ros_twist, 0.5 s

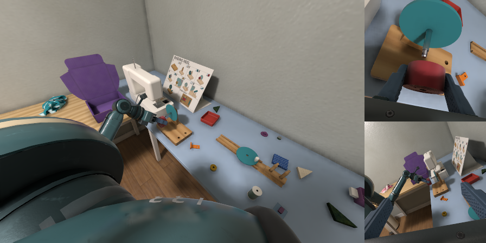R 363 -256 354, 24 97 -7, 93 -25 -27, 110. L 443 388 99, 62 -42 -67, -24 -90 35, 56. Base. Head 32 43. Camera 100 44 536, 62 39 -68, 53 -85 0

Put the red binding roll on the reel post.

right_twist: {linear: {x: 0.000, y: 0.000, z: 0.000}, angular: {x: 0.00, y: 0.00, z: 0.00}}
right_gripper: {position: 0.110}
left_twist: {linear: {x: 0.019, y: 0.021, z: 0.024}, angular: {x: 0.00, y: -0.01, z: -0.02}}
left_gripper: {position: 0.046}
cmd_vel: {linear: {x: 0.000, y: 0.000}, angular: {z: 0.000}}
head: {pan: 0.00, tilt: 0.00}
